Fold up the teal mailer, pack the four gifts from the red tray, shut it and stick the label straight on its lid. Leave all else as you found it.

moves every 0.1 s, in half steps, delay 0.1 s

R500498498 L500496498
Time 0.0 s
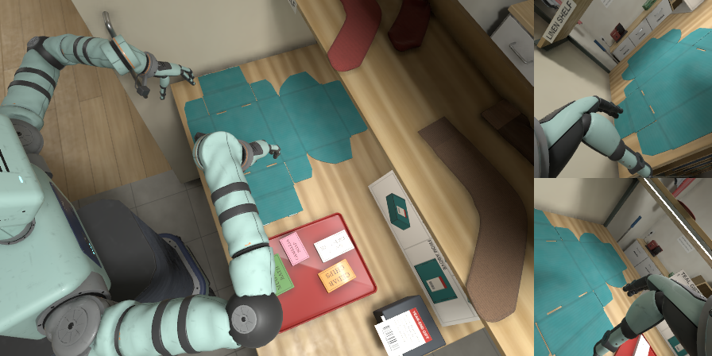C567 R493675336500600500582500558081t513490603i518589604m503590605e492634249 L433689403500600500419500442081t513510603i518411604m503410605e347668414

R497492497 L499492496e500490500
R497480497e491476498 L497480497e493466497
R497464497e487456497 L495466497e491446496
R495454495502500498500e483448496 L495454495502500498500e492438493
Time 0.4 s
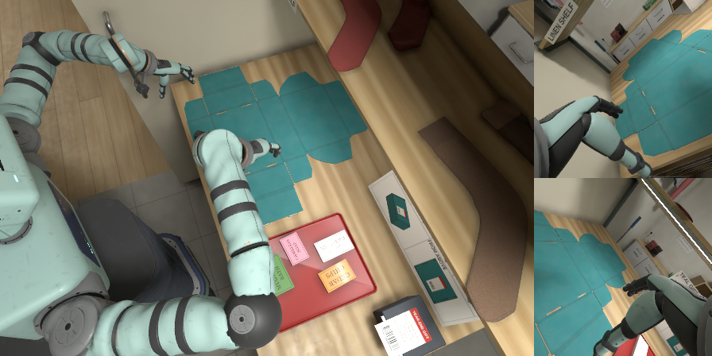C567 R493672336500600500581500558081t513490603i518589604m503590605e492632249 L433686403500600500419500442081t513510603i518411604m503410605e347665413

R495448495e483446498 L497446497e494438493
R500448498e483446498 L500448498e498444492
R502460498e488456501 L500460498e500456492
R502462498e487456499 L500460498e500456492
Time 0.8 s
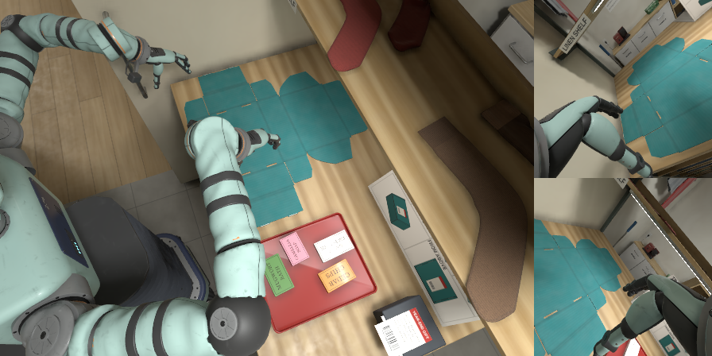C567 R492662335501600500581499558081t513490603i518589604m503590605e488619248 L433676402501600500419501442081t513510603i518411604m503410605e344650412

R500458498e485452499 L500456498e498452492
R498460498e488458501 L500460498e501458494
R498464498e490464502 L500464498e501464494
R500462498e490462500 L500462498e501462494
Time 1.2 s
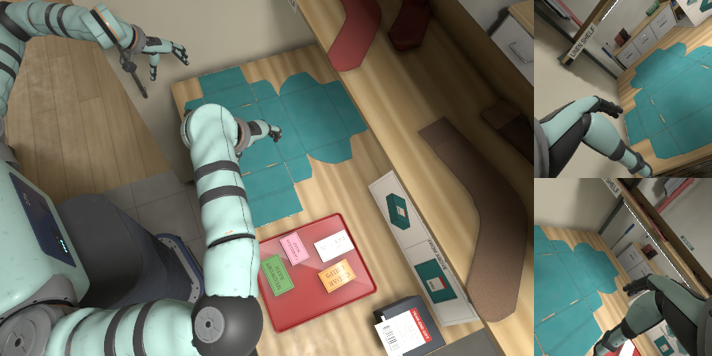C567 R492654336501600500581499558081t513490603i518589604m503590605e485609247 L433667402501600500419501442081t513510603i518411604m503410605e344640410

R502462498e490460500 L500462498e501460494
R500464498e492462502 L500464498e501462494
R500462498e490458502 L500460498e501458494
R500462498e490458502 L499462496e501458494
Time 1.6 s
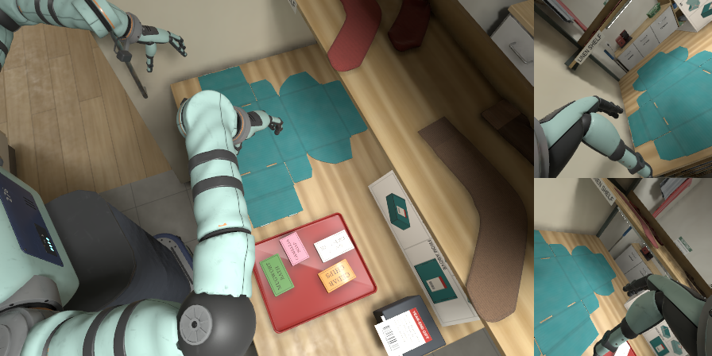C567 R492645336501600500581499558081t513490603i518589604m503590605e482600247 L433660403501600500419501442081t513510603i518411604m503410605e343631409

R499462496e492458502 L499462496e503458495
R502464498500500502500e492456502 L500462498e501458496
R502472498e493460504 L500470500500500502500e501460496
R500484498e495476505 L500484498e501474496
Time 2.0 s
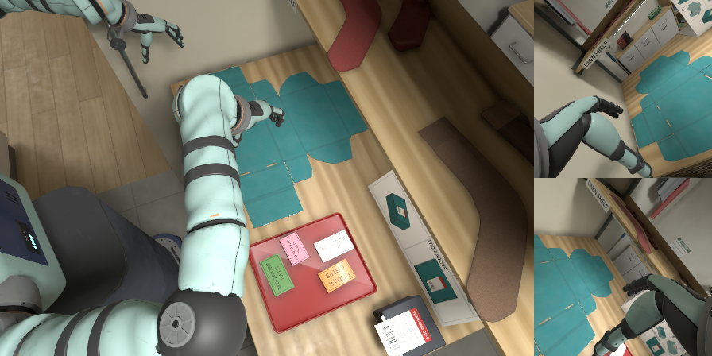C567 R493638336500600500582500558081t513490603i518589604m503590605e480590247 L433652403500600500419500442081t513510603i518411604m503410605e342621408

R500496498e499494504
R500498498500500500500 L500498498
hold
L500494498
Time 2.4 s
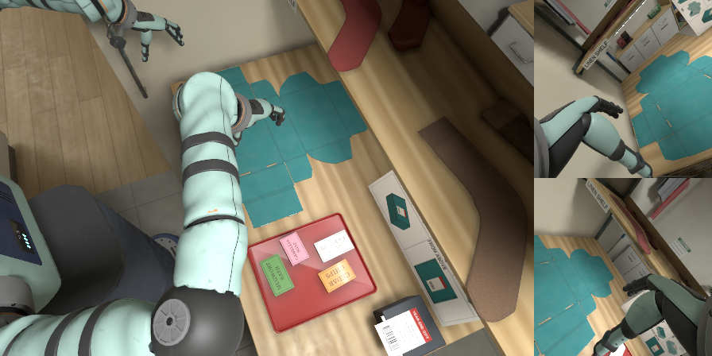C567 R493638336500600500582500558081t513490603i518589604m503590605e480587247 L433651403500600500419500442081t513510603i518411604m503410605e343618407

hold
L495494497
L493496497 B501499499
L489496498 B503498499
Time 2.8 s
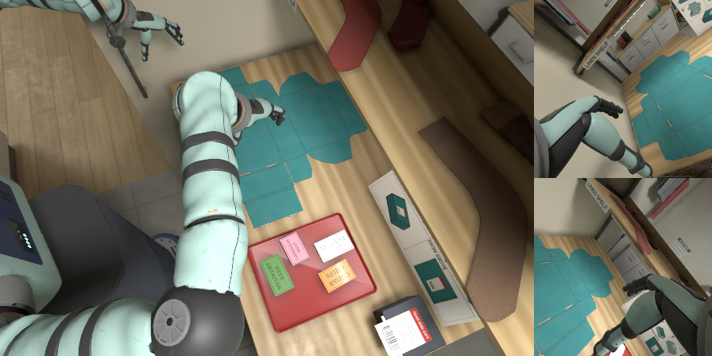C567 R493637336500600500582500558081t513490603i518589604m503590605e480587247 L433651403500600500419500442081t513510603i518411604m503410605e342618407

L485496497 B505497498
L481496498500498500500 B507496498
L477496499 B509495497
L471496500 B510494496
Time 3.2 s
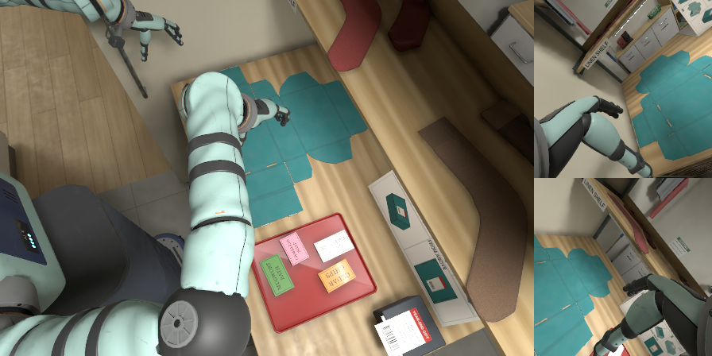C567 R496637335500600500582500557081t513490603i518589604m503590605e482587247 L433651403500600500419500442081t513510603i518411604m503410605e342617408

L467496499500498500500 B511493496
L463494498 B512492496
L461494498500498500500 B512492495
L461496498 B513492495
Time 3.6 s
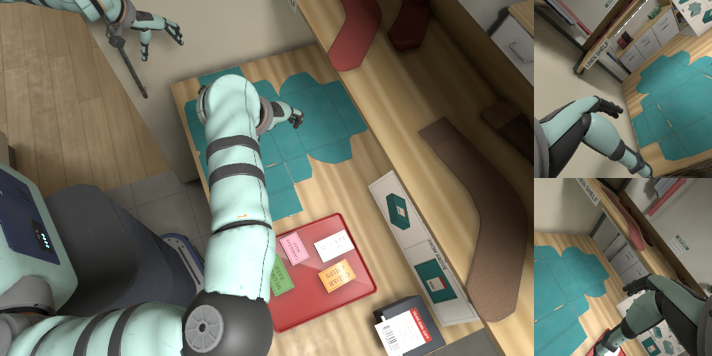C567 R503637334500600500583500556081t513490603i518589604m503590605e487587246 L433651403500600500419500442081t513510603i518411604m503410605e341615407

L459496499500498502500 B513492495
L459496501 B513492495
L461496500498498500500 B513492495
L463496498 B513492495
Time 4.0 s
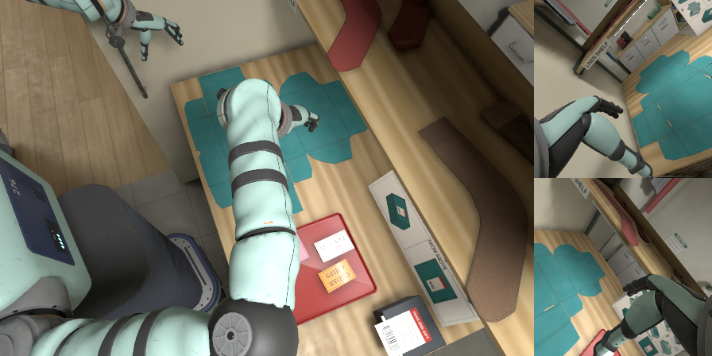C567 R510637332500600500583500555081t513490603i518589604m503590605e493587244 L433651403500600500418500442081t513510603i518411604m503410605e341610406

L463496500500498500500 B512492496
L467496499 B511493496
L471496498500498500500 B509494496
L473496500 B508495497
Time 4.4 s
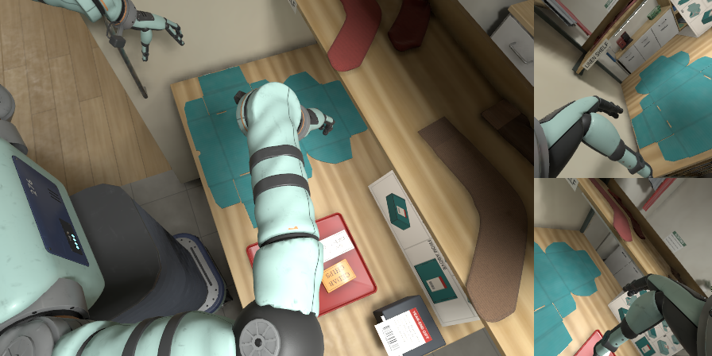C567 R517637331500600500584500554081t513490603i518589604m503590605e499587243 L433651402500600500418500442081t513510603i518411604m503410605e340605403

L477496499 B507496498
L484498500 B505497498
L490498500 B503498499
L493496497500498500500
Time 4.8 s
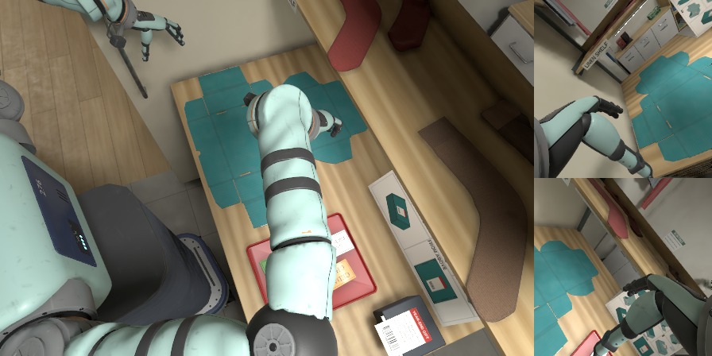C567 R521637330500600500585500553081t513490603i518589604m503590605e502587242 L434651403500600500418500442081t513510603i518411604m503410605e340601401

hold
hold
hold
hold
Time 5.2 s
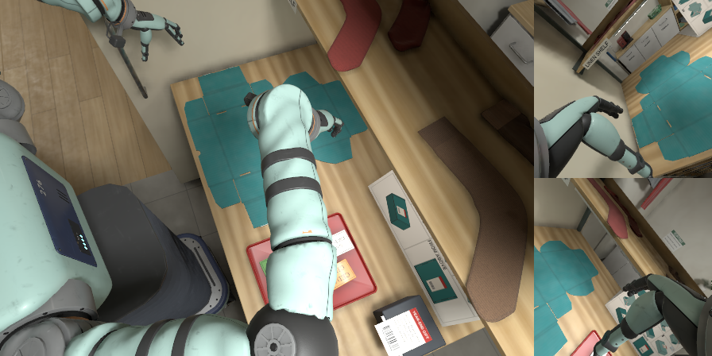C567 R521637330500600500585500553081t513490603i518589604m503590605e503587242 L433651403500600500419500442081t513510603i518411604m503410605e340600400

hold
R500498498
R490504502503500505500
R476516511509500514500e505512503
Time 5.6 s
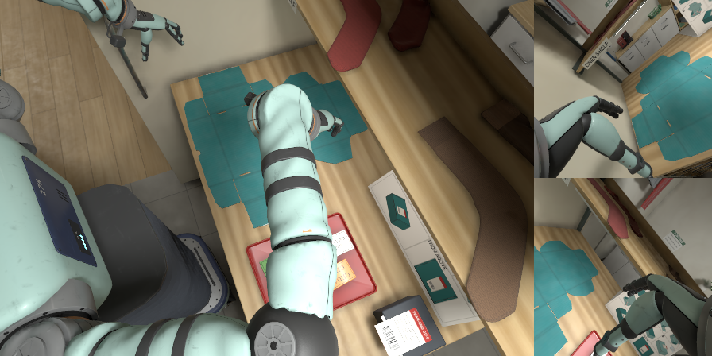C567 R520637330499600500585501553081t513490603i518589604m503590605e503587242 L433651403500600500419500442081t513510603i518411604m503410605e340600400

R458528524514502526500e506518511
R436540537521504540500e510530516
R414546548526506554500e510536518
R396548556532512569500e513548520
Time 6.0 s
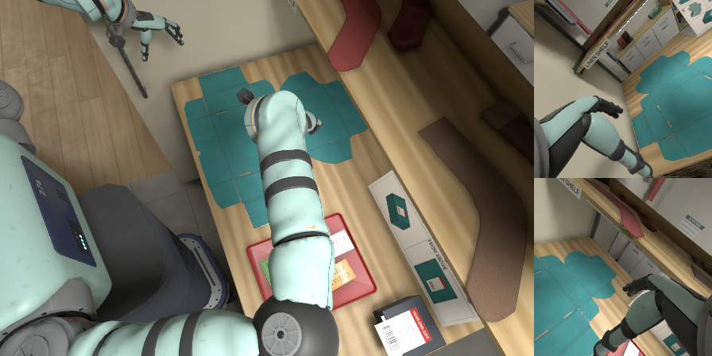C567 R508645338476596513584514552081t513490603i518589604m503590605e504591244 L433651403500600500419500442081t513510603i518411604m503410605e340600400

R378538560533520587500e513556522
R368522562533528603500e513568522
R368504562530538618500e511576522
R380484561525548634500e507586523
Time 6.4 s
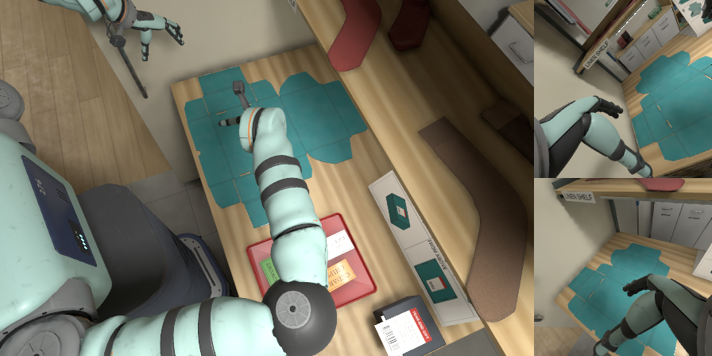C567 R480651353427554541568557547081t513490603i518589604m503590605e507602249 L433651403500600500419500442081t513510603i518411604m503410605e340600400

R405466560516556648500e503598522
R439458558509562660500e496604521
R477466554499566670500
R510482545491566674500
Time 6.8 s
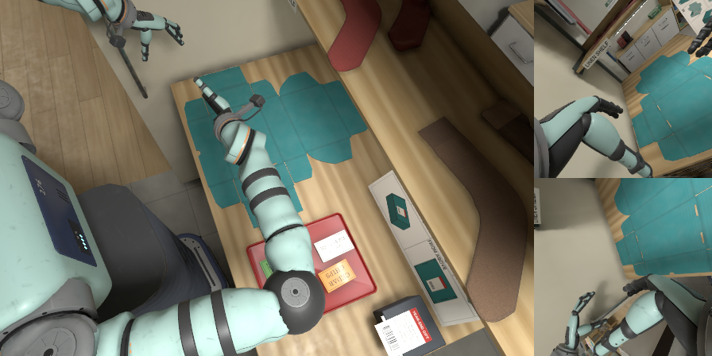C567 R463641368444465576494592538081t513490603i518589604m503590605e507621255 L433651403500600500419500442081t513510603i518411604m503410605e340600400

R534508533489564672500e473608518
R546536521488562670500e463606518
R543562509490560666500e456604516
R536584494491560662500e448596516
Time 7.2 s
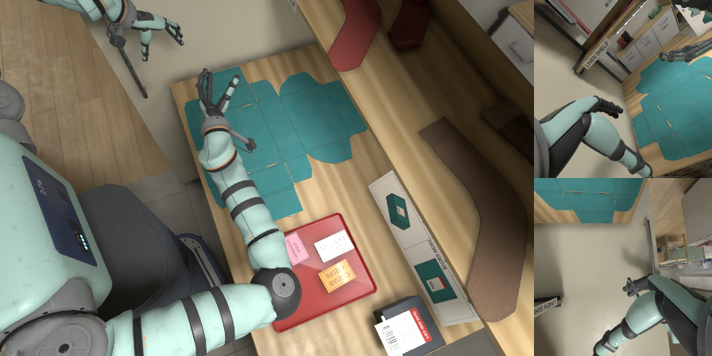C567 R474646375543465583423534554081t513490603i518589604m503590605e502643259 L433651403500600500419500442081t513510603i518411604m503410605e340601400

R520600481495560653500e444590514
R506604472496562640500e441582513
R492604463495562628500e439574511
R476598456497562615500e439564509
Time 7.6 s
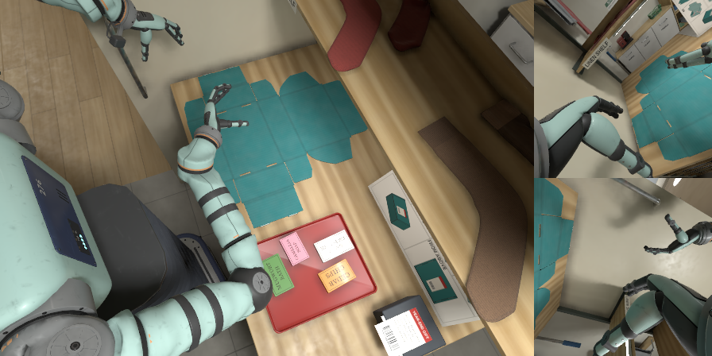C567 R479671371573542553460463584081t513490603i518589604m503590605e490663261 L433651403500600500419500442081t513510603i518411604m503410605e340601400

R465588452498560601500e440556507
R461578453495558587500e442550507
R458564456494552573500e446542506
R460550460494546559500e452532504
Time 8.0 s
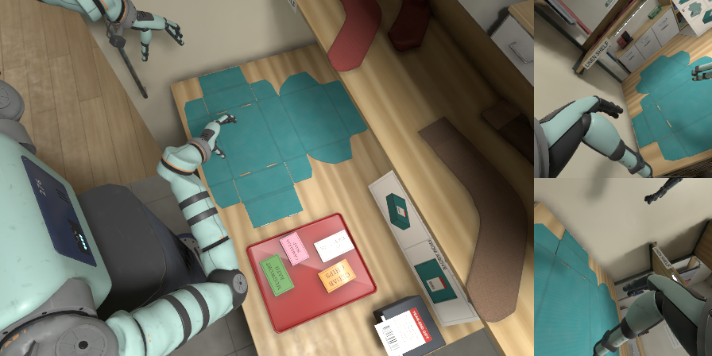C567 R471691360542588525530461587081t513490603i518589604m503590605e478675262 L433651403500600500419500442081t513510603i518411604m503410605e341601400

R464536465494540546500e458524505
R469526470494532536500e466520505
R476518477495524526500e474514504
R484510485498516517500e482508502
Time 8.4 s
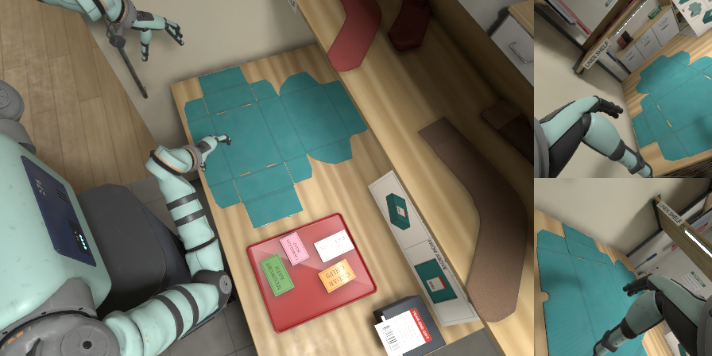C567 R462700353516598513562480576081t513490603i518589604m503590605e469681263 L433651403500600500419500442081t513510603i518411604m503410605e341601400

R492502492498508509500
hold
R500498498
hold
hold
